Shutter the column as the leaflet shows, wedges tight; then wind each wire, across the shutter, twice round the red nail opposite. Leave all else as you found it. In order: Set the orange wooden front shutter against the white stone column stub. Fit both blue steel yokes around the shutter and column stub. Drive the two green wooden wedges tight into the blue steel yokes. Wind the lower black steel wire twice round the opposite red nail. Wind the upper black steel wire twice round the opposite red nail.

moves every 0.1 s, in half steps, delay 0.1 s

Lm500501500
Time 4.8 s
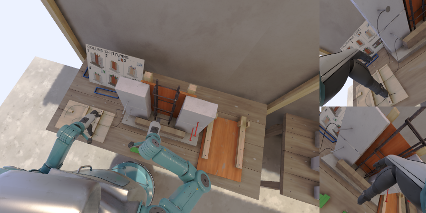C569 R496721297500600500525500597096t515488623i521606624m504606625e545706237 L412740313500600500475500403096t515512623i521394624m504394625e365727241

R500502498498496500500t500506501i500494501m500494500 L502498500500506502500t500494501i500506501m500506500
R499506496494492499500t500511501i500489501m500488500 L504496497498516502500t500489501i500511501m500512500
R499512494488484500500t500511501i500488501m500488500 L505494495497530504500t500489501i500512501m500512500
R497516492484478498500t500512500i500488500m500488500 L505494495495542509500t500488500i500512500m500512500
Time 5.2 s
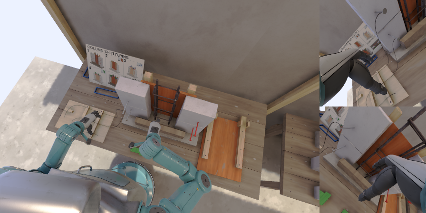C569 R496723296500600495519504598083t515498624i521595626m504596625e546706237 L413740312498600499464498407083t515502624i521405626m504404625e362726243

R497518490482472498500t500512500i500489500m500488500 L509492493493552511500t500488500i500511500m500511500
R496520488480466501500t500510501i500494501m500497500 L511490491493558511500t500490501i500506501m500503500
R496518484478460505500t500502500i500499500m500499500 L511488491495560511500t500498500i500501500m500501500
R494516485479458507500t500502500i500499500m500499500 L511490489495562511500t500497500i500502500m500501500
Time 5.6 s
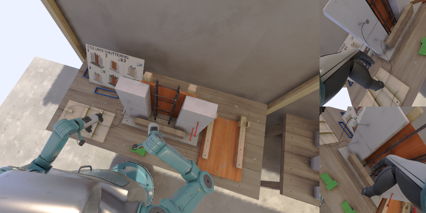C569 R495727293503598481495519598064t515509625i521586626m504588625e548704237 L414738310489599498430491429063t515491625i521414626m504412625e356723254

R494512485481458509500t501515498i500490499m500493499 L511490489497562508500t501484498i500511499m500507499
R494508485481458513500t500501500i500500499m500498500 L511490491497562508500t500499500i500500499m500503500
R494504485484458514500t500505500i500497500m500497500 L511488489499562508500t500494500i500504500m500504500
R494500487488458518500t499493500i500504500m500501500 L509488489499562506500t499508500i500495500m500499500e496482543
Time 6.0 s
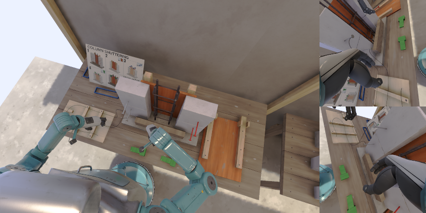C569 R494729289503595469463530588055t515514625i521583625m504585625e551701236 L416735308482598504407484468054t516486625i521418625m504416625e352719264

R492496487493460521500 L509490489499562504500i500498500e501484538
R492492487493460523500 L509490489499562504500m500499500e498480543
R493488491497462525500t500498500 L511488489498562502500e486466550
R493486495499466526500 L509488489498562500500e490468548
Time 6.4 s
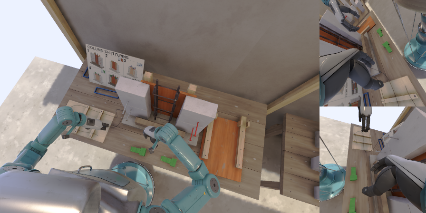C569 R492727286497594465435525572060t515510624i521584625m504585625e553700235 L418733306482598511403481513059t515490624i521416625m504416625e351714274

R494484497501472524500 L507490489498558498500e491470541
R496484497503478522500 L507492491498550498500e491470538
R498488498504484516500 L505492493498538498500e496476529
R498492498502488512500 L503494496498526498500
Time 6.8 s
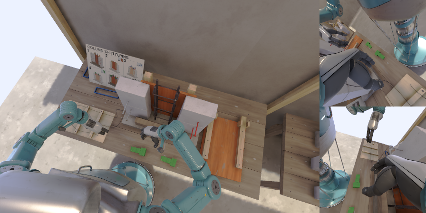C569 R491724286489593466421512559060t515509624i521584625m504585625e553700233 L420731304488598516414482547060t515491624i521416625m504416625e349708281

L502498498500514498500
R500498500500498502500
hold
R500500500 L500500500500500500500
hold
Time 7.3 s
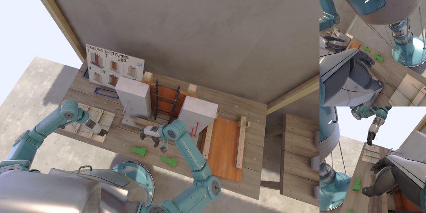C569 R491723286487593466418510557060t515509624i521584625m504585625e553700233 L420731304490598516417483553060t515491624i521416625m504416625e350707282

hold
B500496500
B499490500
B498483499
B497476499
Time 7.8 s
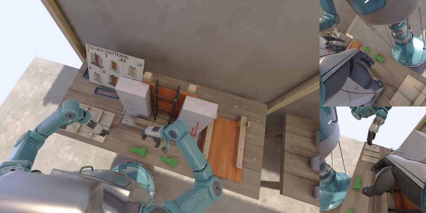C569 R494723284487593466419510557060t515509624i521584625m504585625e557700232 L424731303490598516417483553060t515491624i521416625m504416625e354707281

B497470498
B496464498
B495459498
B495453498
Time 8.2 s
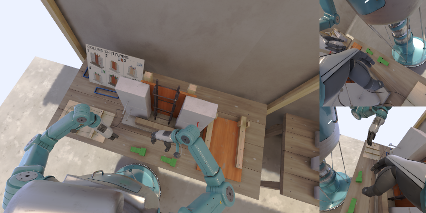C569 R509723279487593466419510558060t515509624i521584625m504585625e572700225 L439731297490598516417483553060t515491624i521416625m504416625e368707276

B495448498
B494444498
B493441497
B493438497
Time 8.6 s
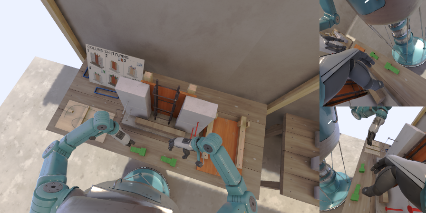C569 R533723269487593466419510558060t515509624i521584625m504585625e595700216 L463731288490598516418483554060t515491624i521416625m504416625e392707267

B493435497
B493432497
B493430497
B492430497
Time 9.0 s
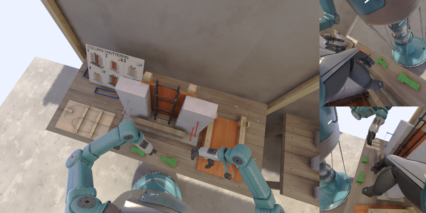C569 R562723257486593466420510559060t515509624i521584625m504585625e623700203 L492731277491598516418483555060t515491624i521416625m504416625e421707257

B492430496
B492430496
B493431497
B493432497
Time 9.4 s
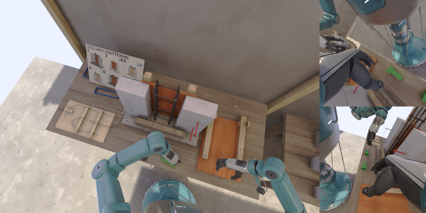C569 R592723245486593466421510560060t515509624i521584625m504585625e652700190 L522731265491598517419483556060t515491624i521416625m504416625e451707246

B493435497
B493438497
B493441497
B494445498
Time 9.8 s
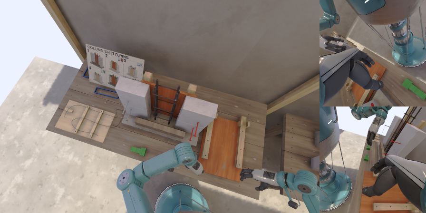C569 R618723233486593466421510561060t515509624i521584625m504585625e679700178 L549731254491598517419483556060t515491624i521416625m504416625e477707236

B495450498
B495454498
L498500500 B496460498
B496466498
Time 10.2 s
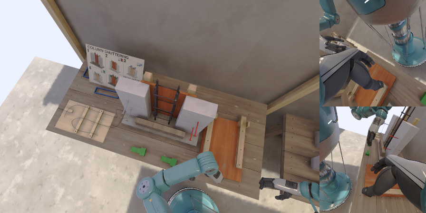C569 R638723225485593467421510561060t515509624i521584625m504585625e698700169 L569731246491598517420483557060t515491624i521416625m504416625e497707228

B497472499
B498477499
B498484499
B499491499
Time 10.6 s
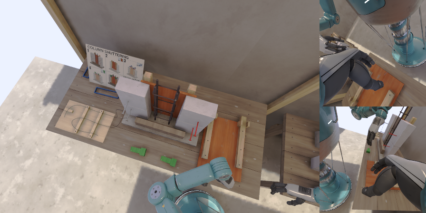C569 R648723220485593467422510561060t515509624i521584625m504585625e708700164 L579731242491598517420483557060t515491624i521416625m504416625e507707224

hold
hold
hold
hold
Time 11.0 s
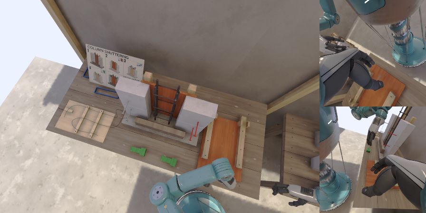C569 R648723220485593467422510561060t515509624i521584625m504585625e708700164 L579731242491598517420483557060t515491624i521416625m504416625e508707224

hold
hold
hold
R500504500 L500504500
R500514500e504510501 L500514500e491504508
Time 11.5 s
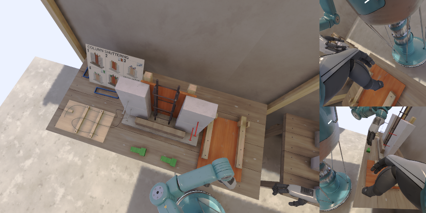C569 R649723220485593467422510561060t515509624i521584625m504585625e708700164 L579731242491598517420483557060t515491624i521416625m504416625e508707224

R500528500e507524503 L500526500e488512514
R500538500e507536505 L500538502e489524516
R500546502e507540503 L500546500e488532512
R500556500e506544501 L500556500498500500500e487536508
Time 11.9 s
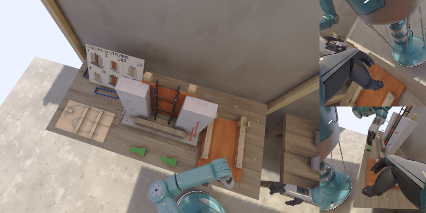C569 R648731220485593466422510561060t515509624i521584625m504585625e710707164 L579739242491598517420483557060t515491624i521416625m504416625e505712226

R500550500e506544501 L500552500e492536510
R500544500498500500500e507542503 L500544500e494538509
R502540502e507540505 L500540500e494538509
R500542500e507542503 L500542500e494538509
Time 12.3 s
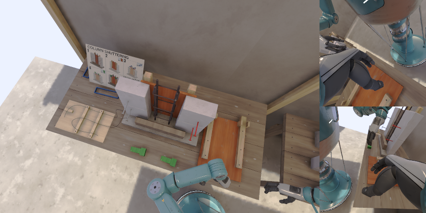C569 R649741220485593466422510561060t515509624i521584625m504585625e711716165 L579749242491598516420483557060t515491624i521416625m504416625e503720228

R500544500e507542503 L500544500e494538509
R500542500e507540503 L500542500e494538511
R500540500e509540504 L500540500e496538511
R500540500e507542505 L500540500e496538511
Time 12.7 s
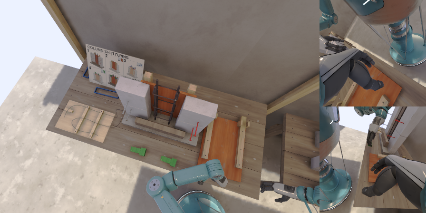C569 R649751220485593466422510561060t515509624i521584625m504585625e712725166 L579758242491598516420483557060t515491624i521416625m504416625e502728230

R500542500e507542505 L500542500e496538511
R500542500e509542502 L500542500e494538511
R500542500e509540504 L500542500e494538511
R500542500e509540504 L500542500e494536511
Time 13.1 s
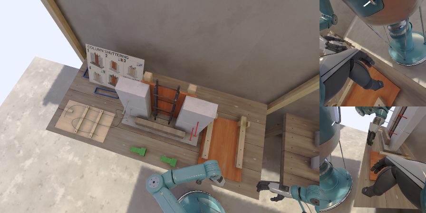C569 R649760220485593466422510561060t515509624i521584625m504585625e714734167 L579767242491598516420483557060t515491624i521416625m504416625e501736233

R500538500e509538504 L500538500e494534513
R500536500e509536506 L500536500e495532515
R500528500e512534508 L500528500e495532517
R500518498502500500500e511526506 L500518500502500500500e495522515
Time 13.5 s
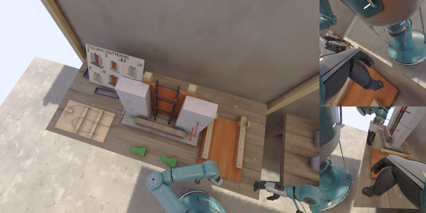C569 R649767220485593466422510561060t515509624i521584625m504585625e716741168 L579775242491598516420483557060t515491624i521416625m504416625e500743236

Re507510503 Le496506511
hold
hold
hold
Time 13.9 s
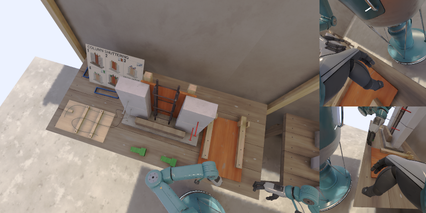C569 R649768220486593467422510561060t515509624i521584625m504585625e717742169 L579775242491598517420483557060t515491624i521416625m504416625e500744237

hold
R498502502 L501502504
R493508516510498498500 L504504524504494497500
R488516533520496496500 L508508545511486492500
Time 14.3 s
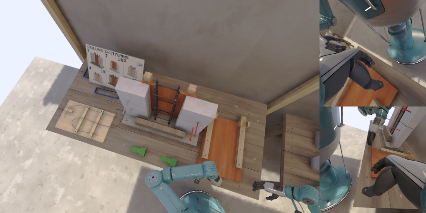C569 R648768221486594469421509561060t515509624i521584625m504585625e716743169 L580775244491598518419483556060t515491624i521416625m504416625e500744237

R482524558531492490500 L504516554519476490500
R479530581538488485500 L498520557522470490500
R480532597539486482500 L500520575522470490500
R484532609535484479500 L503520593519474492500
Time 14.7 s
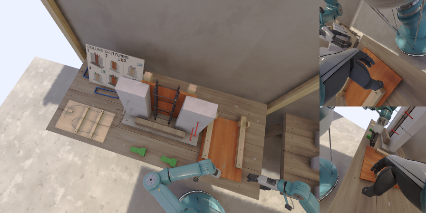C569 R644774238497600492417502556060t515509624i521584625m504585625e710748177 L580779257494595530409482536060t515491624i521416625m504416625e496744234

R487528614530482476500 L512518606514480497500
R489526618526482475500 L519512612508486499500
R494522619522482476500 L525508611506490499500
R496520619520480476500 L527508611506492499500
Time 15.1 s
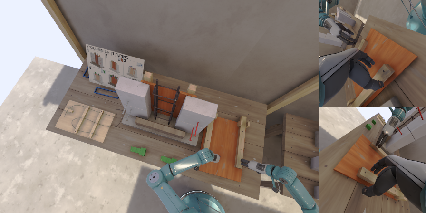C569 R643780263514598511411507545060t515509624i521584625m504585625e700748194 L584782281491593535405482524060t515491624i521416625m504416625e504745240

R497518615518480476500 L526508607504494501500
R500516608516482477500 L527506599502496502500
R502510585513486481500 L521504578502498500500
R501506559508490488500 L514502552502498500500
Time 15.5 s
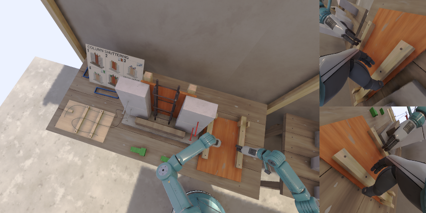C569 R643783286527593524408518535060t515509624i521584625m504585625e690742209 L589783301489592537404481520060t515491624i521416625m504416625e517744248

R500502531505496493500 L507500525
hold
L502500500502500500500
R502500500
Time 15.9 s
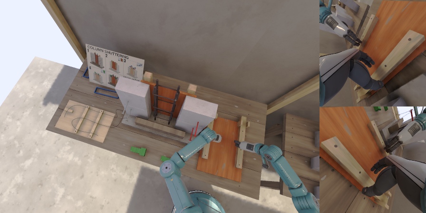C569 R643783290529592526408520533060t515509624i521584625m504585625e688741211 L589783305489592537404481520060t515491624i521416625m504416625e519744249

hold
R500512500 L498512498
R498532498 L498532498
R498544498 L498544498
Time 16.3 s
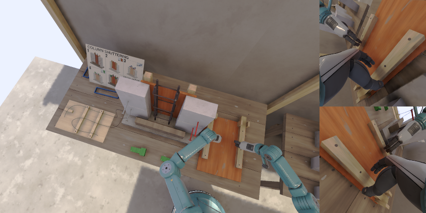C569 R643786290529592526408520533060t515509624i521584625m504585625e687742210 L589786304489592538404481519060t515491624i521416625m504416625e519745249

R500546498 L500544498
R500532498 L500534498
R500516498
hold
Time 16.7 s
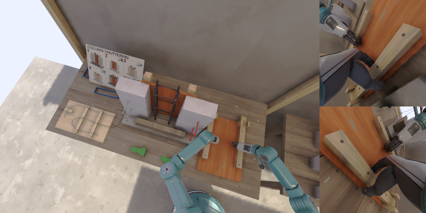C569 R643793289529592527408520533060t515509624i521584625m504585625e686744209 L589793304489592538404481520059t515491624i521416625m504416625e519747247

L500502500
Rt500506500i500495500m500495500 Lt500494500i500505500m500505500
hold
Lt500494500i500505500m500505500
Rt500504500i500495500m500495500 Lt500496500i500505500m500505500
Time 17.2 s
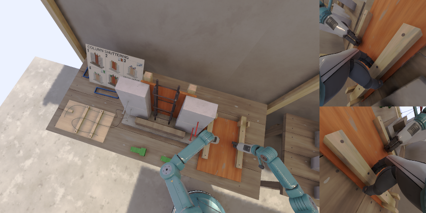C569 R643793289529592526408519533051t515514624i521580625m504580625e686745209 L589793304489592538404481520050t515485624i521421625m504420625e519747247

Rt500504500i500495500m500495500 Lt500496500i500505500m500505500
Ri500495500 Li500505500m500505500
Rt500504500i500495500m500496500 Lt500496500i500505500m500505500
Rt500504500i500495500m500496500 Lt500496500i500505500m500505500
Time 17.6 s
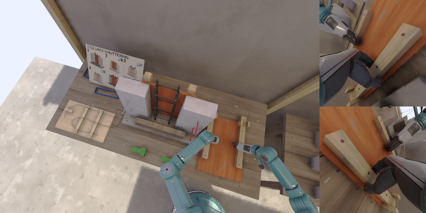C569 R643793289529592526408520534041t515518624i521574625m504575625e686745209 L589793304489592538404481519040t515482624i521426625m504426625e519747247

Rt500504500i500495500m500496500 Lt500496500i500505500m500505500
Rt500504500i501500500m500496500 Lt500496500i500499500m499500500
Rt500504500m500501500 Lt500496500i500499500m500499500
Rt500501500i500501500m500501500 Lt500494499i500505499m500503499
Rt501512497i499489498m500496499 Lt501481495i500516496m501509497
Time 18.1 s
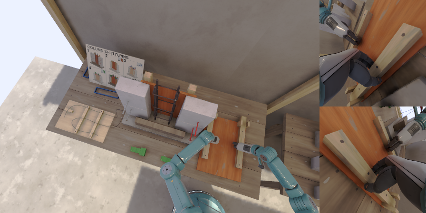C569 R643793289529592526408520533036t515523624i521573626m504573625e686745209 L589793304489592538404481520034t515477624i521428625m504428625e519747247

Rt502525492i499480495m500489497 Lt503469489i499524493m500514496
Rt503535486i499474491m500486495 Lt503466487i499525492m500514496
Rt503534487m500487496 Lt503465487i499525492m500514496
R500500500t503535487i499474492m500487496
Ri500475492
Rm501487496 Lt504465486
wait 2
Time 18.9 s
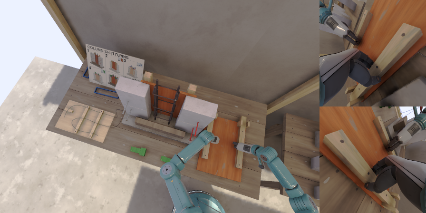C569 R643793289529592527408519534031t515524624i522570625m505571625e686745209 L589793304490592537404481520031t515476624i521430625m504430625e519747247

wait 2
R500474500 L498474500
R500446500 L500446500
R502422500506498499500 L502422502508498499500
R505416493513500495500 L505414495514500497500
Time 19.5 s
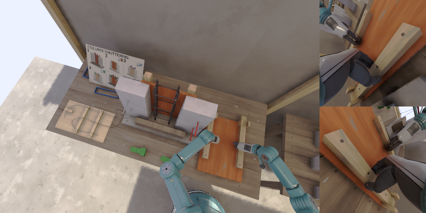C569 R643787289529592527408519533031t516525624i522570625m505571625e688742210 L589787304490592538404481520031t515476624i521430625m504430626e518745248

R508416488525500491500 L508416490525500493500
R511416484536500487500 L512418488539500489500
R514418479542500486500 L515418483544500488500
R516418479546502485500 L515416481546500487500
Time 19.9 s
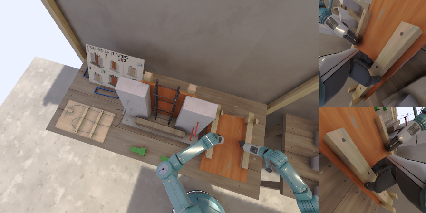C569 R645769288534582545409518537031t516525624i522570625m505571625e696741205 L592770303496583556403484517031t515476624i521430625m504430626e512743247

R515416481546502485500 L515414483546498487500
R515412481546502485500 L515414483546498487500e491512483
R515410481544500486500 L515412485546500487500
R517412481544500486500 L515412485546500487500
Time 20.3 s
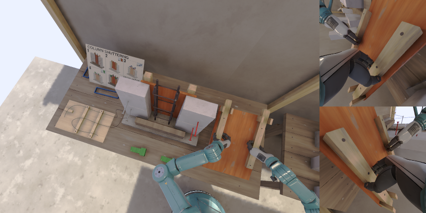C569 R649751285542559569411513543031t516525624i523570625m505571625e703740199 L595751300503560580401488512031t516476624i521430625m504430626e509745243

R517416483546502485500 L516416487546500485500
R517424485546502485500 L516424487546498485500
R517432485546502485500 L516432487546498487500
R517438485546502485500 L516438487546498487500
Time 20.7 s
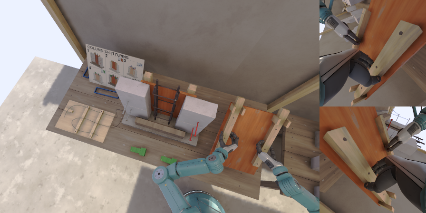C569 R652733282546530584412507546031t516525624i523570625m505571625e707741194 L599734298508530595401495510031t515476624i522430625m504430626e510748241

R517444485546502485500 L516444489548500485500
R518450487546502485500 L516450489548500485500
R518460487546504485500 L516458489546498485500
R518468487548504487500 L517466491546498485500
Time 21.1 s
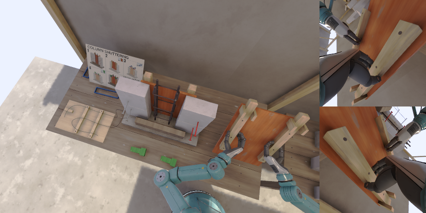C569 R656721279548496588412500548031t516525624i523570625m505571625e709745185 L603722296510496599401502510031t515476624i522430625m504430626e513755235

R518476488546502487500 L515474491546498485500
R516480489544502486500e486534456 L515478491544498488500
R515484491534504488500e484530466 L513484492535498489500
R511488494525502491500e483524477 L507486495525498491500
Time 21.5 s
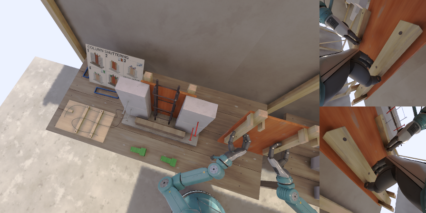C569 R659716277547465581412493547031t516525624i523570625m505571625e706752176 L606716294509465593401507512031t515476624i522430625m504430626e520764224

Re490514488 L502490498513498495500
L500494500
hold
hold
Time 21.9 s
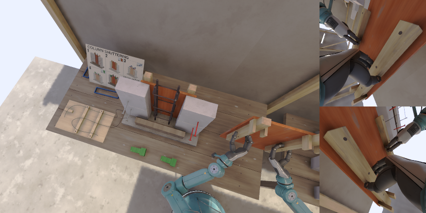C569 R660715276546458578412491547031t516525624i523570625m505571625e705754174 L607715293508458590401508512031t516476624i522430625m504430626e522766222

hold
B496502500
R502496498502502500500 B486506500
B472511501
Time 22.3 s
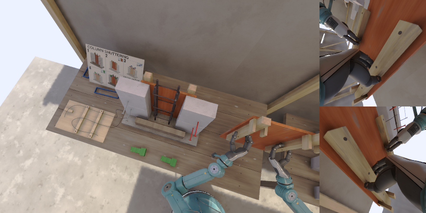C569 R660715276546458578412491547031t516525624i523570625m505571625e703754172 L607715293508458590401508512031t516476624i522430625m504430626e520766220

B460516501
Lm501515494 B451519501
B448520501
B451519501
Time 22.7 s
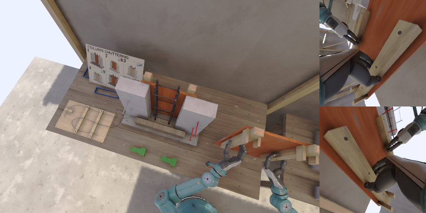C569 R646715260546458578412492547031t516525624i523570625m505571625e689754156 L593715277507458590401508512031t516476624i522430625m505430625e506766203

B459516501
R502498502 B470512501
B484507500
B496504500
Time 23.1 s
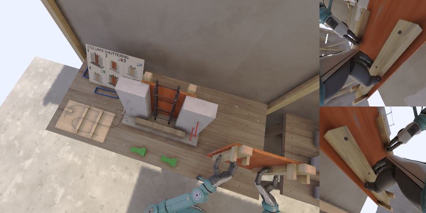C569 R634714246546457578412492547031t516525624i523570625m505571625e679754144 L581714262507458590401509512031t516476624i522430625m505430625e496766191

B502507500
B502515500
B500525500
B499534500
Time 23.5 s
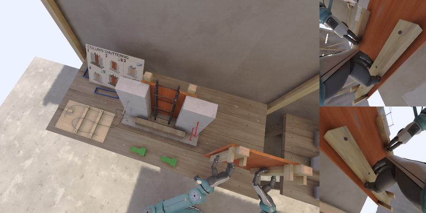C569 R631715248546458578412491547031t516525624i523570625m505571625e674754147 L578715264507458590401508512031t516476624i522430625m505430625e491766193

B499541500
B500547500
B500553500
B500559500
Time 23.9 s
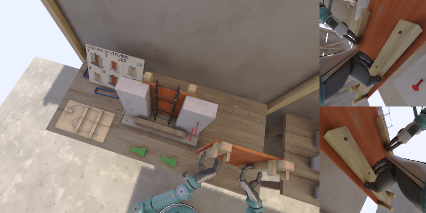C569 R612715253546458578412491547031t516525624i523570625m505571625e654754153 L559715270507458590401508512031t516476624i522430625m505430625e471766199

Rt503535486i497475491 B500563500
B500565500
B500567500
B500568500
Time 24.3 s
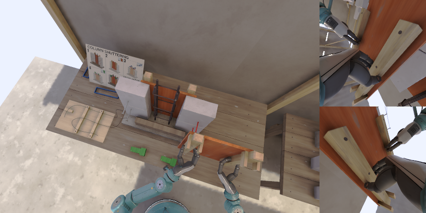C569 R585715262546458578412492547031t516525624i521570625m505571625e626754161 L532715278507458590401509512031t516476624i522430625m505430625e443766208

B500568500
B500567500
B500564500
B500561500
